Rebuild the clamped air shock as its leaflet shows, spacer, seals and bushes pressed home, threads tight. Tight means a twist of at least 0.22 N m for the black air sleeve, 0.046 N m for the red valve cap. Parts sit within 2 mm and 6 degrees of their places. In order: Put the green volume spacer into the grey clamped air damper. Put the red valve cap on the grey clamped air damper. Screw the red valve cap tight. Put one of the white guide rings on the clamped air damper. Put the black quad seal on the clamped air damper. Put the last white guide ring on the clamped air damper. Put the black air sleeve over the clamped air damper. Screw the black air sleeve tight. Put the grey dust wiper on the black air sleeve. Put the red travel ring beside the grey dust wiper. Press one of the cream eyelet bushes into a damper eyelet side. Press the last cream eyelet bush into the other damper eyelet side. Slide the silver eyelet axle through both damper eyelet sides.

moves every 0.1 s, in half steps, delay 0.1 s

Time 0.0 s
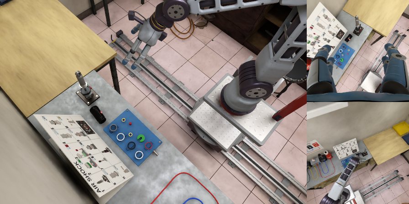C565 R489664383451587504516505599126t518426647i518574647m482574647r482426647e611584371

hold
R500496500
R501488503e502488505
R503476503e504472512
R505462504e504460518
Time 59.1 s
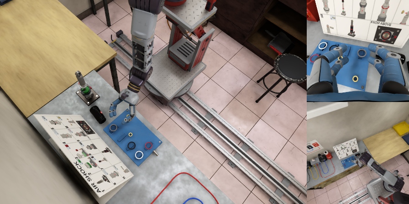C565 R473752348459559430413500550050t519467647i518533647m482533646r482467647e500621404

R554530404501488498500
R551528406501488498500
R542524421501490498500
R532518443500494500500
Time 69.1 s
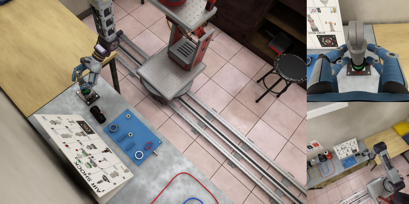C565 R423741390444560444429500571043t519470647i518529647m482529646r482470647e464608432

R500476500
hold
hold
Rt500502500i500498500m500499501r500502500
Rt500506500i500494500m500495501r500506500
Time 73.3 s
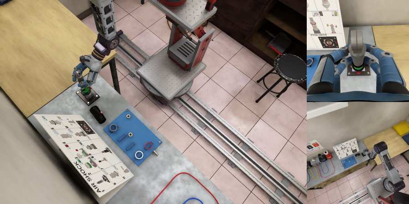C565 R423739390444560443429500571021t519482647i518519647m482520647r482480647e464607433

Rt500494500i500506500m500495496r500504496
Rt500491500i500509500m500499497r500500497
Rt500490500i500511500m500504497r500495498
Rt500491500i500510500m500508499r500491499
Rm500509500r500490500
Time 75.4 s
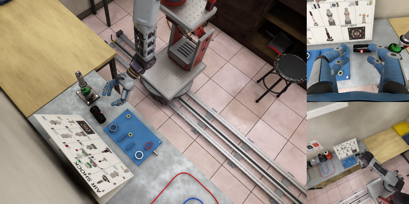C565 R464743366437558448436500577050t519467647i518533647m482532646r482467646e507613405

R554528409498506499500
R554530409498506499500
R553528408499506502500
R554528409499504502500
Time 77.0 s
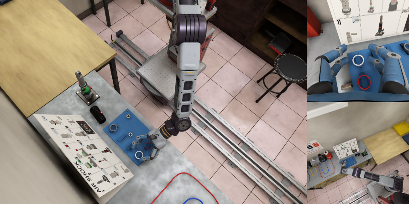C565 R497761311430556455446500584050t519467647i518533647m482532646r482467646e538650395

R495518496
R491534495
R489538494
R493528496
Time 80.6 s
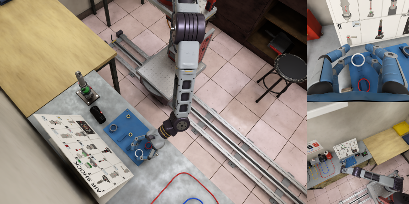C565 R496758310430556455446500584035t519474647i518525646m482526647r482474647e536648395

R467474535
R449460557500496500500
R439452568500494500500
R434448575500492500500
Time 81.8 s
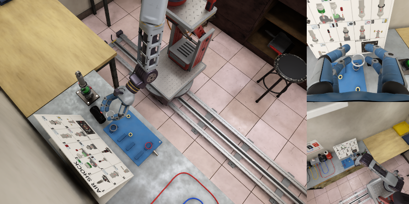C565 R460730349437556446436501577035t519474647i518525646m482526647r482475646e508606408

R432448576500494500500m500496499
R432448576500494500500
R432446576499494502500
R432448576499494502500
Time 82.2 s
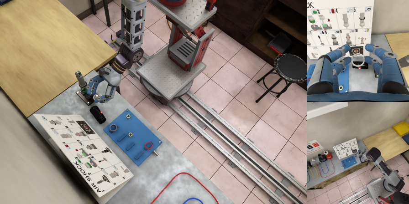C565 R446719365439556444432500573035t519474647i518525646m482526647r482474647e495594419

R432450576500494500500
R431462578500494500500r500503499
R429480579
R436496569r500504499
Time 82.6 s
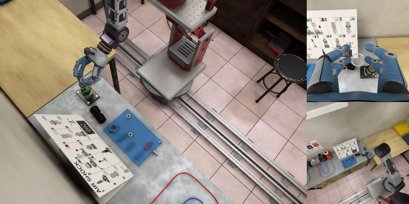C565 R432710381441555441429500570035t519474647i518525646m482526647r482474647e483584434

R452502555
R472502533
R487502514
hold
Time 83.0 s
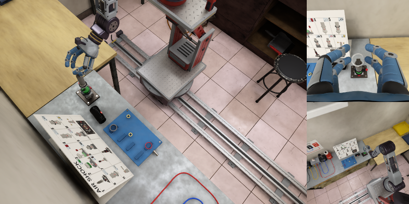C565 R423710391442555441429500570035t519474647i518525646m482526647r482474647e474583443

hold
hold
R501506498m500496499
R501516498
R501530498
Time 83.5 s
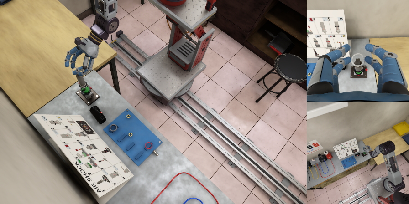C565 R423711390441555441429500570035t519474647i518525646m482526647r482474647e474584443

R500542500r500504500
R502554501
R500560500
R500564500r500505499
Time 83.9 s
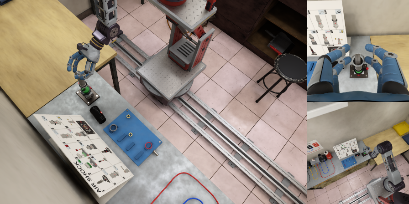C565 R423721390441555441429500570035t519474647i518525646m482525647r482474647e470591439

R499568502
R500562500
R500554500
R502540501
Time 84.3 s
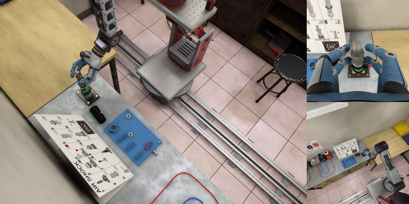C565 R423734390441555441429500570035t519474647i518525646m482526647r482474647e465603434

R500530500
R500522500m500497498
R500518500r500505498
hold
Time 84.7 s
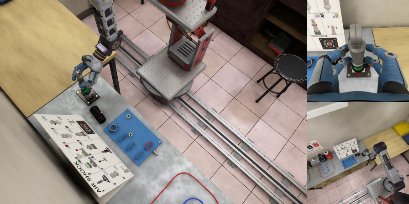C565 R423740390441555441429500570035t519474647i518525646m482526646r482474647e463610432

R500502500m500496499
Rr500504499
Rm500496500
Rt500499500i500501500r500503499
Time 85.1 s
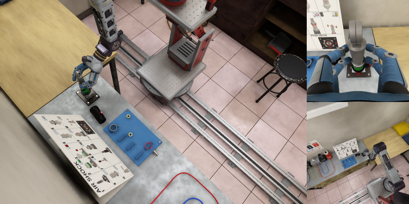C565 R423740390441555441429500570035t519474647i518525646m482526646r482475646e463611432

Rt500496500i500504500m500501500r500499499
Rt500493500i500507500m500505500r500494500
Rm500506500r500493500
Ri500504500m500505500
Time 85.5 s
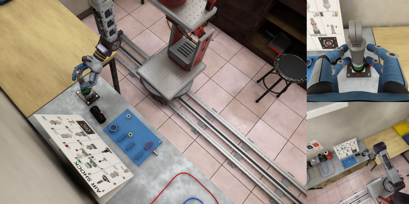C565 R423741390441555441429500570046t519468647i518531646m482530646r482471646e463611432

hold
hold
Rr500499501
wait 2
R509498510503500499500t500498500i500502500m500502500r500498500
R522494522504500495500t500495500i500506500m500506500r500495500
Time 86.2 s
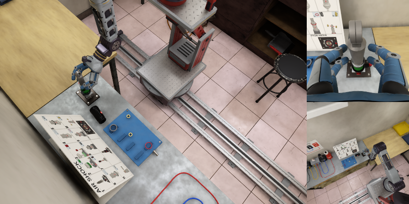C565 R423741390441555441429500570049t519467647i518532646m482532646r482467647e463611432

R534490531509498492500t500495500
R541488535513494492500i500504500
R551486530526484492500
R558488522537476491500
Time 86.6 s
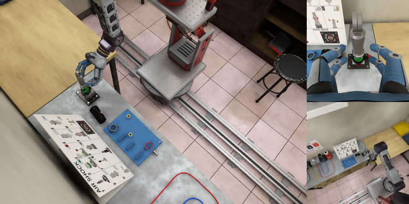C565 R429739396445561443428499569059t519463647i518538646m482537646r482463647e464606433

R563490507543466491500
R561494495546460490500
R554502478547454493500
R541512461544450494500
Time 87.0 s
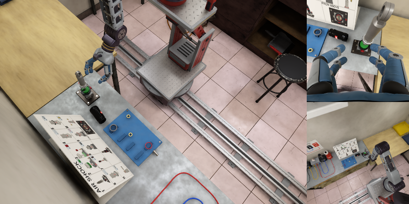C565 R442737399461579453414486549060t519462647i518538646m482538646r482462647e472594435

R520522448542450495500
R499526442539452497500
R489530439537454496500
R485530440535454495500
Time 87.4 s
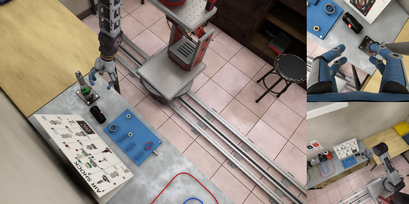C565 R448742390477592468403480511060t519462647i518538646m482538646r482462647e477593431

R487532440535454495500
R487532439535452495500
R490532437534452495500
R487532439532454494500
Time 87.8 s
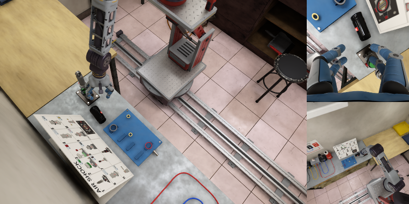C565 R445749377488598487405485473060t519462647i518538646m482538646r482462647e478603423

R488532443530458493500
R489530446525464494500
R492524455516474497500
R493518466508484501500
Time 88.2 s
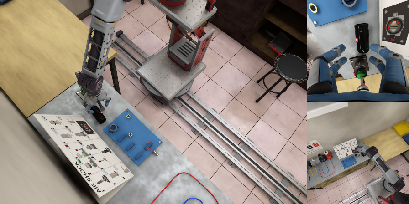C565 R443755366494600505418498443060t519462647i518538646m482538646r482462647e479620415

R496510482
hold
hold
hold
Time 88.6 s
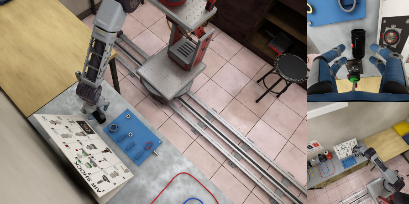C565 R442758361493599509422500437060t519462647i518538646m482538646r482462647e479627412

hold
R499530497
R499558496498500499500
R501566496
R501548496
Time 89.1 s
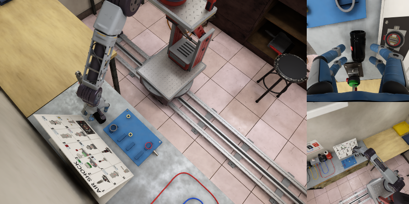C565 R442764361494599508422500438060t519462647i518538646m482538646r482462647e479632412

R501528496
hold
hold
hold
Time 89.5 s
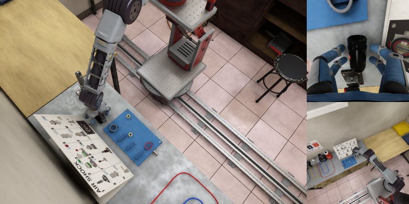C565 R443770360494599508422500438060t519462647i518538646m482538646r482462647e479638411

Rt500502500i500498501m500498501r500502500
Rt500505500i500495501m500495501r500505500
Rt500509500i500491500m500491500r500509500
Rt500511500i500489500m500489500r500511500
Rt500504499i500493499m500494499r500506499
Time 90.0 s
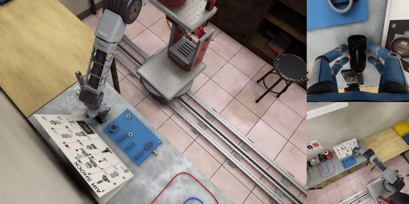C565 R443770360494599508422500438044t519470647i518530647m482530647r482470647e479638411

Rt500513496i500481494m500481494r500519494
Rt500523491i500466486m500466486r500533486
Rt500530487i500458480m500459480r500542480
R500500500
Rt500529488m500460481
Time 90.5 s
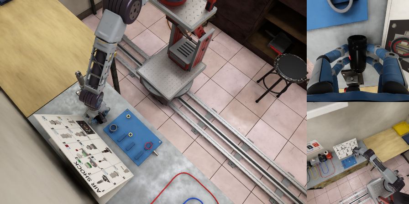C565 R443770360494599508422500438039t519473646i518528646m482528646r482473646e479638411

R500496500r500540481
R500480500
R500460500
R500442500
R500436500
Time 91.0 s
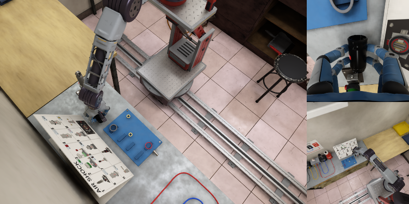C565 R443766360494599508422500437039t519473645i518528646m482528646r482473646e479634411

R500456500
hold
hold
hold
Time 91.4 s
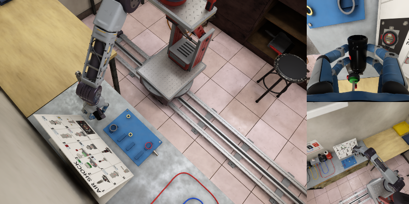C565 R443758360494599508422500438039t519473645i518528646m482528646r482473646e479627412

R499480502490506505500
R501462503480512510500
R501438504466516514500
R502432505459518514500
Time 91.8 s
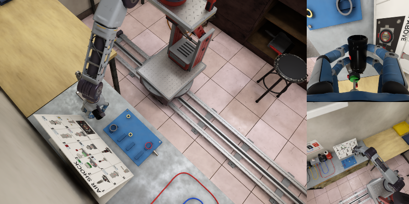C565 R442754360490600501420493441039t519473645i518528646m482528646r482473646e480621414

R502420507451520513500
R502420507450522510500
R499428510451520507500
R499438510456518504500
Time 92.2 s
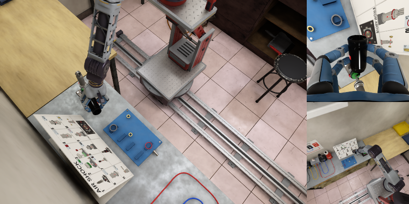C565 R442738361479594471414469460038t519473645i518528646m482528646r482473646e482600422

R495442515456518500500
R492436525450520498500
R486432533444524496500
R481434542441524493500
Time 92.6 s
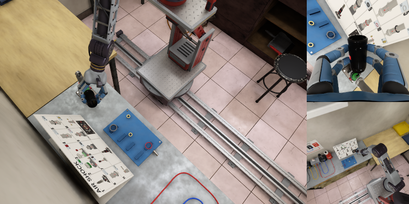C565 R440723364471577443410458489038t519473645i518528646m482528646r482473646e480587433

R476440547440524490500
R472442550439524488500
R472444550439524488500
R470452555437522487500
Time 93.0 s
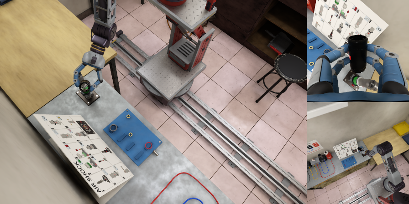C565 R435709373464550421408468522038t519473645i518528646m482528646r482473646e473586441

R467466560439520486500
R463484564444518485500
R464498562451516488500
R469508553467514491500
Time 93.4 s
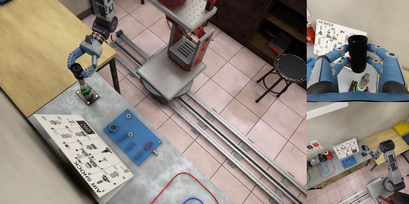C565 R429702384456523413410488542038t519473645i518528646m482528646r482473646e463593445

R476508538481510494500
R487504519
hold
hold
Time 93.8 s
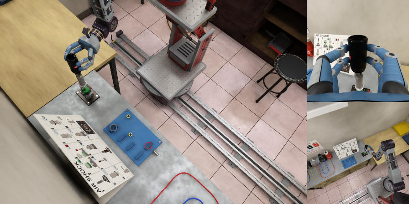C565 R424702392451511414413501549038t519473645i518528646m482528646r482473646e455601447

hold
hold
R500510500499500502500
R501522498501500503500
R499536497
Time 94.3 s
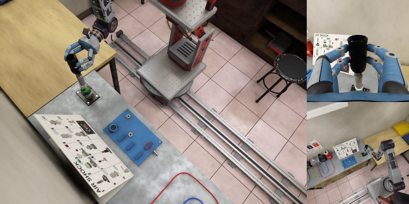C565 R424705392451511414413500549038t519473645i518528646m482528646r482473646e455603447

R500544500
R498556499
R500562500
R500564500
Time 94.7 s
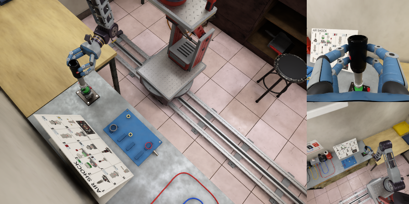C565 R424714392451511414413499549038t519473645i518528646m482528646r482473646e452611445

R500560500
R500554500
R500546500
R500534500
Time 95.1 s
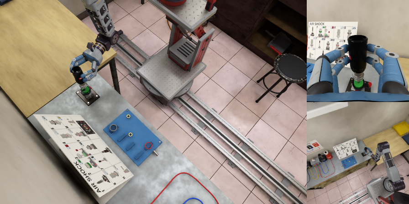C565 R424727392451511414413499549038t519473645i518528646m482528646r482473646e448626442

R500524500
R500512500
hold
hold
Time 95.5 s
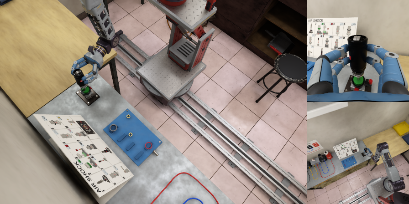C565 R424730392451511414413499549038t519473645i518528646m482528646r482473646e448629442

R501504503
R501508503501500498500
R501512503
R500514500
R500514500
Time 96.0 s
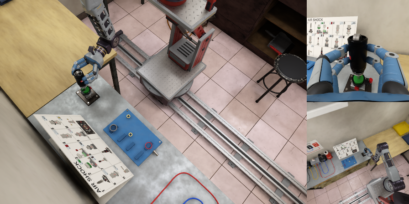C565 R424732392451511414413500549038t519473645i518528646m482528646r482473646e447630442

R500514500
R500514500
R500514500
hold
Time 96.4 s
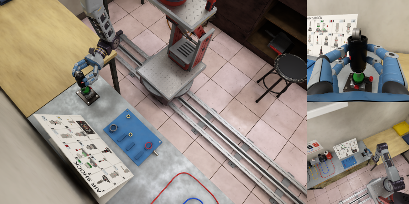C565 R424735392451511414413500549038t519473645i518528646m482528646r482473646e447634441

hold
hold
R499516502
R499532502
